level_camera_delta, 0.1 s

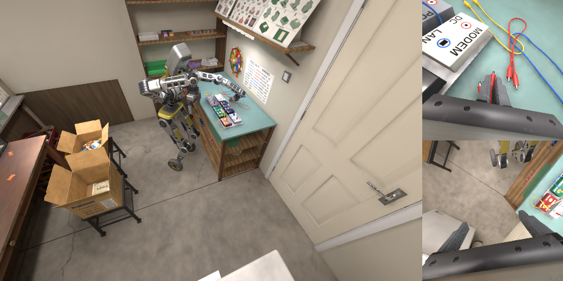R -101 690 952, 0 100 0, 39 0 92, 110. L 247 1065 1636, -48 69 54, 75 1 66, 11. Base. Camera 1882, 2 73 68, 100 -2 0

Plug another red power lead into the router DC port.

L500468498499503497489 B500500500
